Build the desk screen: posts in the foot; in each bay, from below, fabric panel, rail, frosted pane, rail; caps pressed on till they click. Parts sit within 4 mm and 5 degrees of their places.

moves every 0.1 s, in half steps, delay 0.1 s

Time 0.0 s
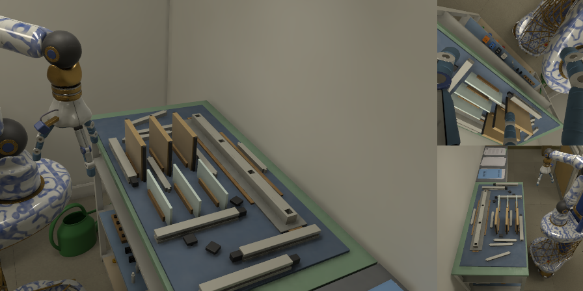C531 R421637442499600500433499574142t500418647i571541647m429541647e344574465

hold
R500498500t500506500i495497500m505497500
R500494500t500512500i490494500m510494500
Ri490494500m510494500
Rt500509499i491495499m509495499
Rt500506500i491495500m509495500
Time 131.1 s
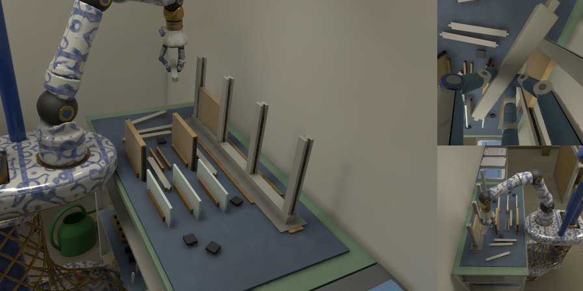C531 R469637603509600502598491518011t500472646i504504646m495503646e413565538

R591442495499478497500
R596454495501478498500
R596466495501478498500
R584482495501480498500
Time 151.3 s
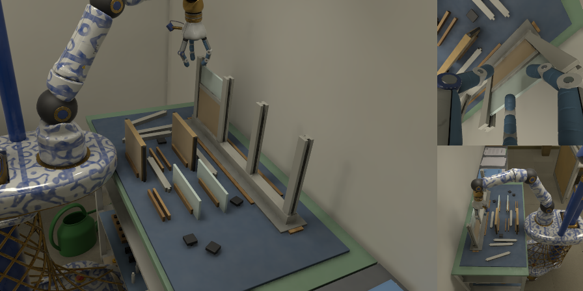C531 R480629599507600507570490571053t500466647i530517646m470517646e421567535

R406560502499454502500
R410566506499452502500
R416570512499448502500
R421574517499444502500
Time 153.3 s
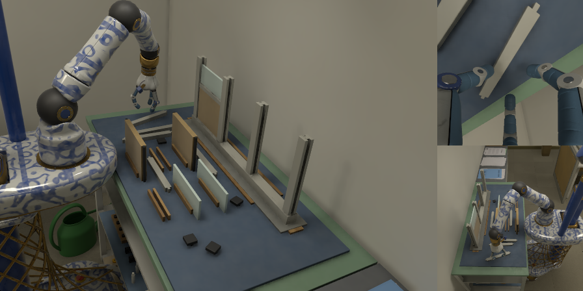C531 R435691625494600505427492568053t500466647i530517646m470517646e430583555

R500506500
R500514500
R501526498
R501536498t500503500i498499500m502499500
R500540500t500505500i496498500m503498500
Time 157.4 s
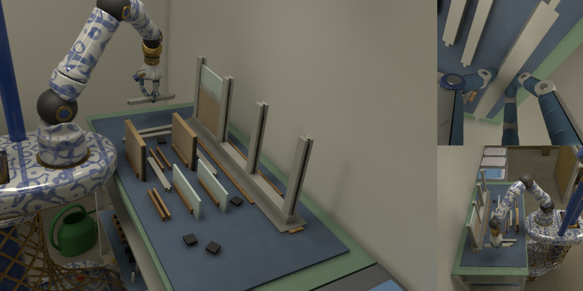C531 R442674616497600508456491589011t500472646i505504646m495504645e423572543

R557412460500564500500
R565414464500564500500
R571416470499562502500
R575420474499558502500
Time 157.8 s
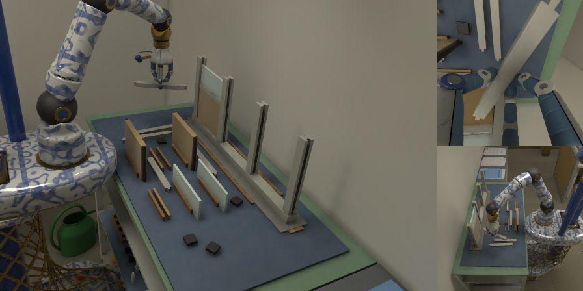C531 R454654607501600509504491599011t500472646i505504646m495504645e417565534

R581422480500556500500
R585424485501556498500
R588430488499554497500
R592438490498552499500
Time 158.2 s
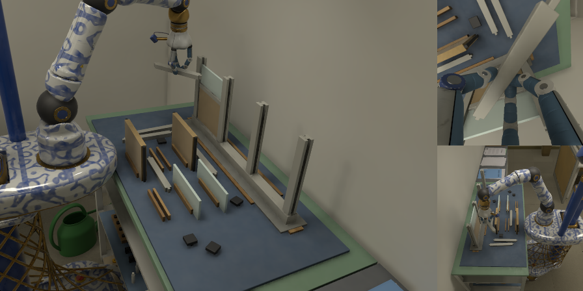C531 R471636603504600509547490588011t500472646i505504646m495504645e419566534

R595450492500552500500
R596460495501550498500
R585474498499542497500
R570488501499534497500
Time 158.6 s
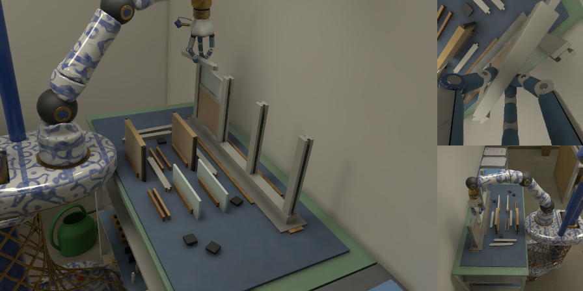C531 R492624601507600506577491563011t500472646i505504646m495504645e430574541

R552496501501526498500
R532500499501516498500
R516500500
R504500500498502499500
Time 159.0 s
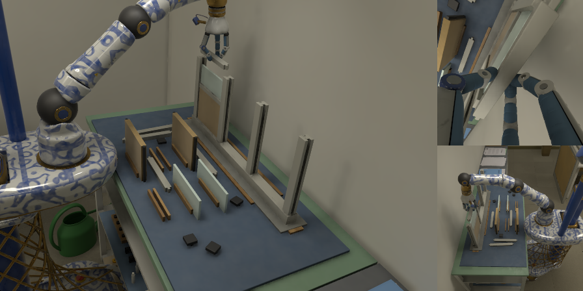C531 R503623601509600505588490547011t500472646i505504646m495504645e439585548

hold
hold
R498508499496500498500
R498518499492500498500
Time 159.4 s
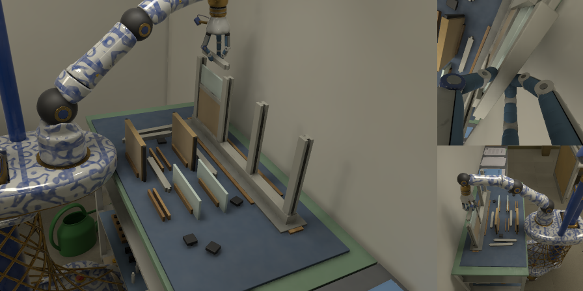C531 R504623601509600504589490545011t500472646i505504646m495504645e440586549

R500518500493500501500
R502516501496500503500
R503512499498500504500
R500510500
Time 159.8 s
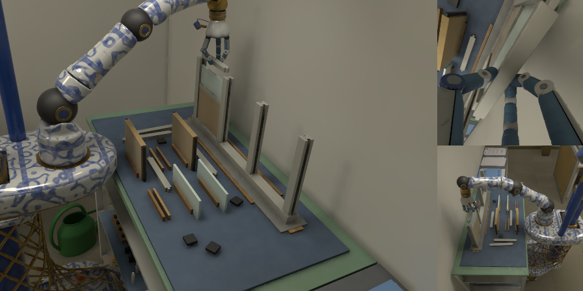C531 R505627601509600499589492546011t500472646i505504646m495504645e440587550

R498510504499500502500
R495508504
R498508504499500502500
R499510502501500503500
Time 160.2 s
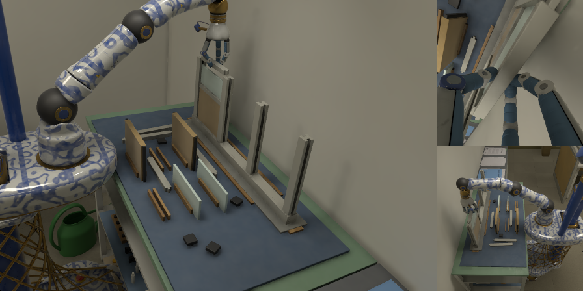C531 R504629601507600499589494546011t500472646i505504646m495504645e440588551

R501510498503500504500
R503506495503500506500
hold
hold
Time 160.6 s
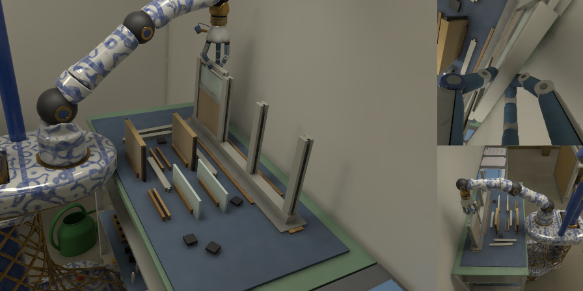C531 R504631601504600500589496546011t500472646i505504646m495504645e442589550

hold
hold
hold
R500510500501500503500
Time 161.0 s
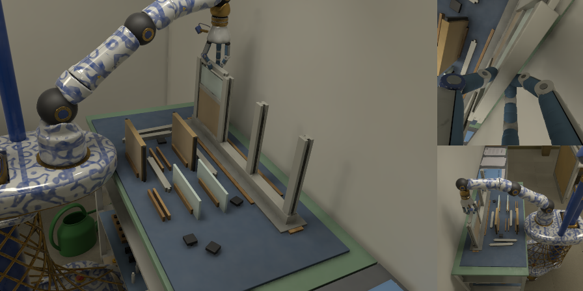C531 R504631601504600500589497546011t500472646i505504646m495504645e442590550

R500520500502500505500
R503520499500500504500
R502512501
R500504500
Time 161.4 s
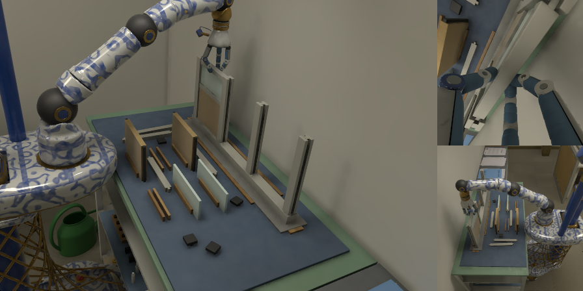C531 R505635601501600500589499546011t500472646i505504646m495504645e443591550

hold
hold
hold
R500502500t500525489i473483476m527484476
R500504500t500509497i490494493m510494493
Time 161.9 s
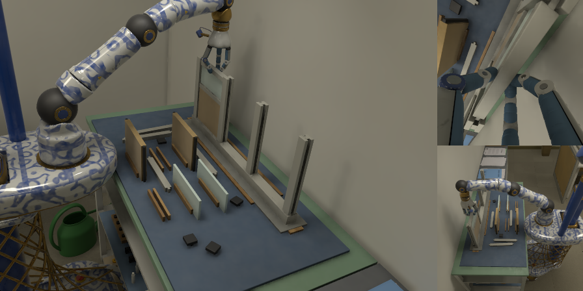C531 R505635601501600500589499546011t500472646i505504646m495504645e443591550

Rt500499500i501500500m499500500
Rt500499500i501500500m499500500
Rt500499500i501500500m499500500
Rt500499499i501500499m499500499
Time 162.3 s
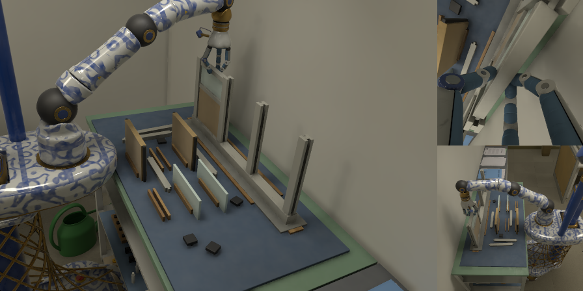C531 R505635601501600500589499546015t500470646i507505646m493505646e443591550

Rt500495500i506503500m494503500
Rt500487500i516508500m484508500
R498500499t500485501i522512501m478512501
R498498499t500491500
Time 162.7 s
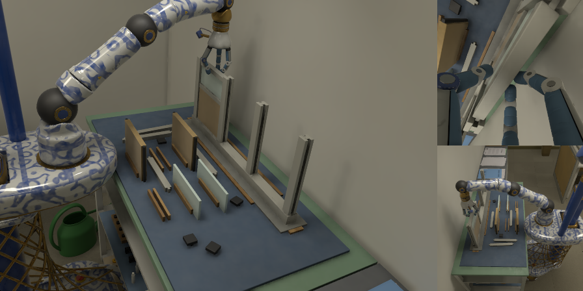C531 R505636601501600500589499546033t500461646i515509646m485509646e443591550

R500488500t500499500i511506500
R499476497i504502500m496502500
R493470487501500498500t500508500
R486466475502500496500t500502500i497498499m503498499
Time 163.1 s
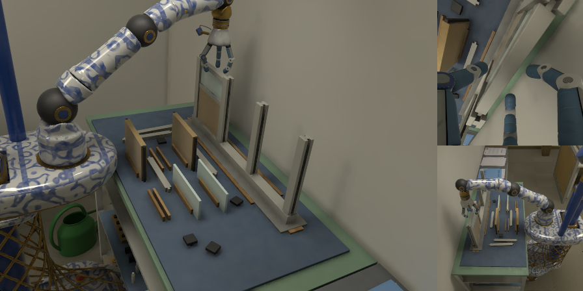C531 R504633601501600500589499546058t500457646i529517647m471517647e443591550

R476462455504500493500t500511498i485491495m515491495
R466468441505500491500t500503500i501500500m499500500
R457488427506500489500t500504500i504502501m496502501
R454512421507500488500
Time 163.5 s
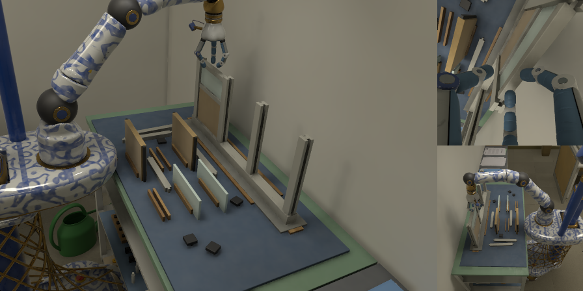C531 R499626590507600504589492546043t500465646i523513645m477513645e433576539

R456538422506500489500
R459558428505500491500
R462576435505500491500
R466586441504500493500
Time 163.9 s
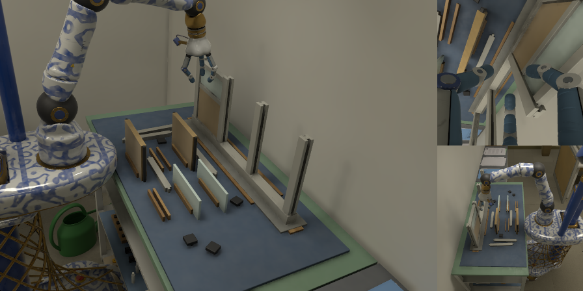C531 R490636573516598509587481545052t500466646i529517646m471517647e415562524

R468590445502500492500
R472588451502500492500
R476574460503500495500
R483560468502500496500
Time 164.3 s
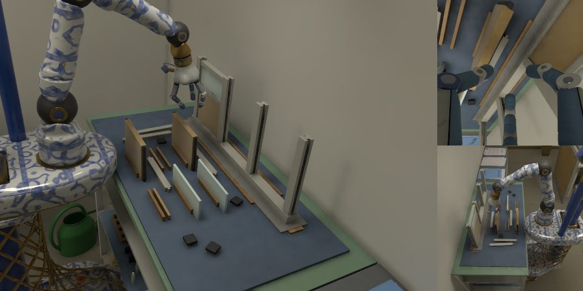C531 R484653563522597511586475544052t500466646i529517646m471517647e406559519

R490544481
R494528490
R496514495500500500500
hold
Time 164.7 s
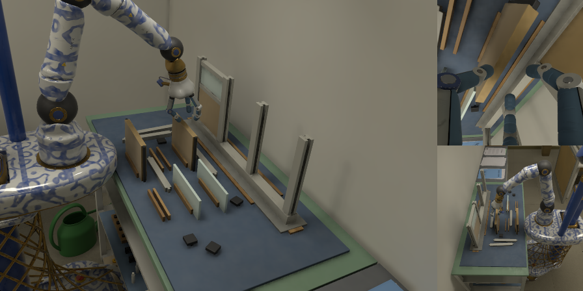C531 R481664558524596512586473544052t500466646i529517646m471517647e406559518

hold
hold
R500508500
R500518500
R501534498
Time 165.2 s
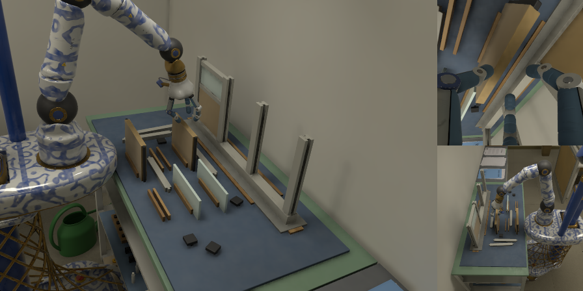C531 R481665558524596512586473544052t500466646i529517646m471517647e407559518

R501548498
R502556501
R500560500t500502500i498499500m502499500
R500558500501500498500t500504500i496498500m504498500
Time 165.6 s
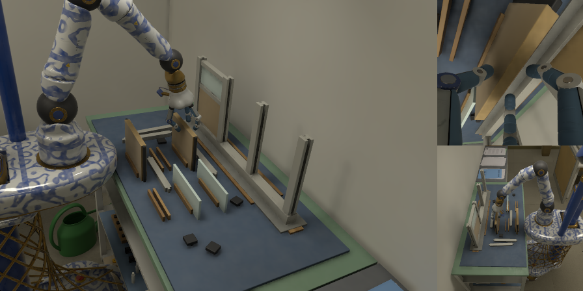C531 R481675558523596512586474544052t500466646i529517646m471517647e413561521

R498552499
R498538499t500504500i496498500m504498500
R500522500t500504500i496498500m504498500
R500510500t500504500i496498500m504498500
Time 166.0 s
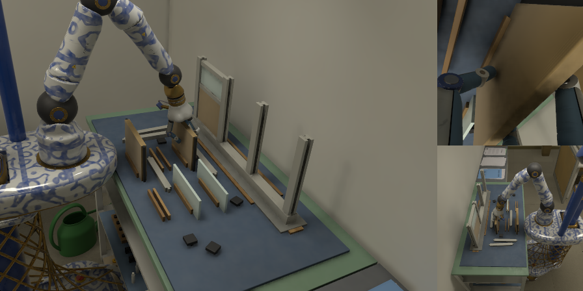C531 R481686558524596513586473544045t500469646i526515646m474515647e420564524

Rt500499500i496497500m504497500
Ri496497500m504497500
Ri496497500m504497500
Ri496498500m504498500
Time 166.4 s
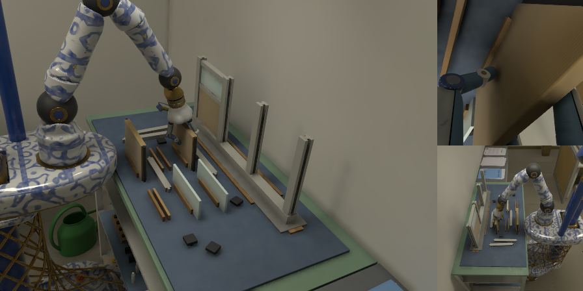C531 R481688558524596513586473544037t500470646i522512647m478512647e421564525

Ri496498500m504498500
Rt500499500i496498500m504498500
Ri496497500m504497500
Ri496497500m505497500
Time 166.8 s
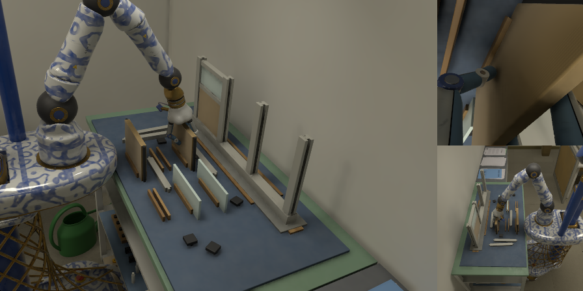C531 R481688558524596513586473544031t500469646i517510647m483510647e421564525

Ri496497500m505497500
Ri495498500m505497500
Ri495498500m505497500
Ri495498500m505497500
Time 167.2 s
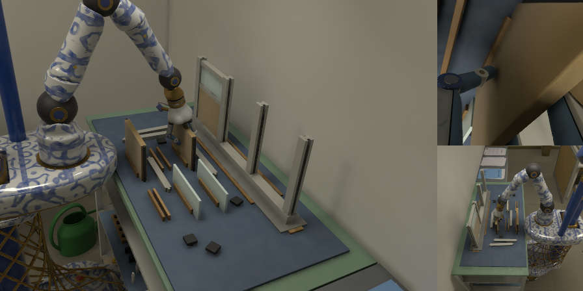C531 R481688558524596513586473544024t500469646i513507647m488507647e421564525

Ri495497500m505497500
Rt500499501i495497500m505497500
Ri495497499m505497499
Rt500506499i492495495m508496495
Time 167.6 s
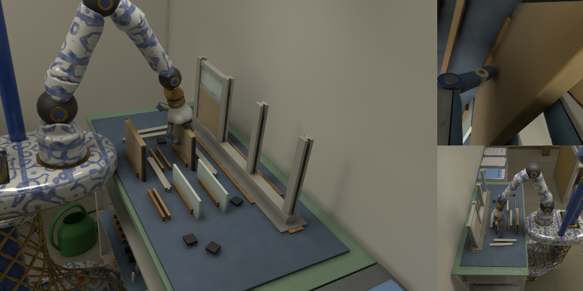C531 R481688558524596513586473544017t500468646i508505647m493504647e421564525

Rt500519492i478488482m522488482
Rt500530485i468482468m533482467
Rt500531483i466483465m534483464
Rt500531484m534483465
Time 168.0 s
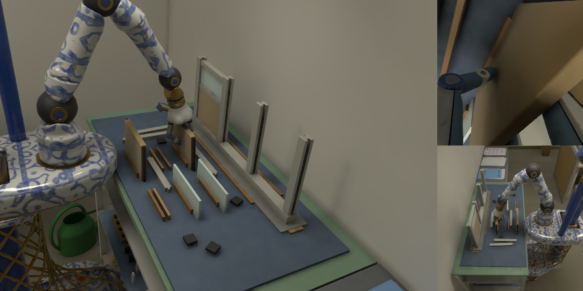C531 R481688558524596512586473544010t500471645i505500645m495500645e421564525

Rt500530485i466483467m534483466
R502496501
R500488500
R500476500i466484467
R503458499
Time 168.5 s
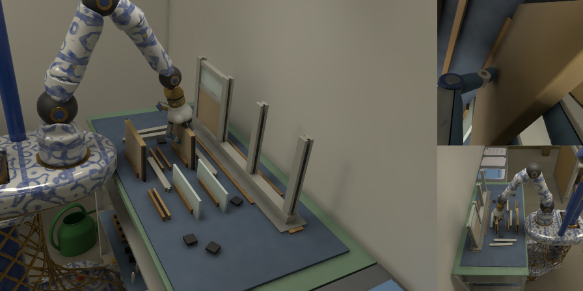C531 R481686558524596512586473544009t500472645i505501645m495500645e420564524

R507438499i467483467
R513418500500500500500
R519404499
R530398495
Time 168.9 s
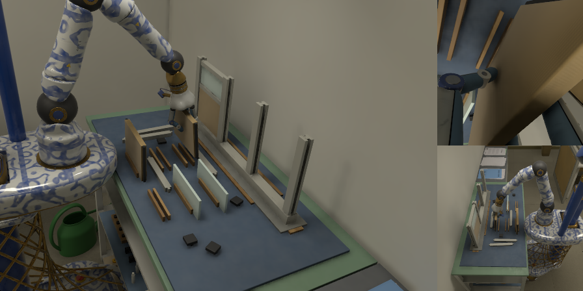C531 R483671558524596513586473544009t500472645i505501644m496500645e413561520

R537398495
R544400494
R549400492
R551400493499500502500
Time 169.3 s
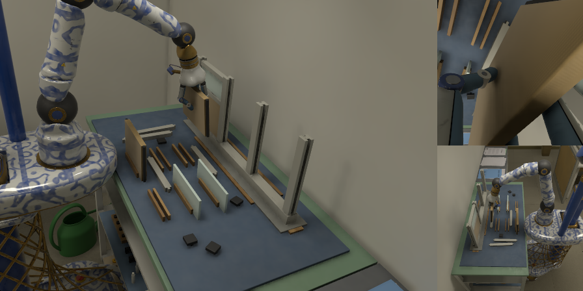C531 R491649556524596513586473544009t500472645i505501644m496500645e407559517

R550402495
R551402493
R552404492
R556408494
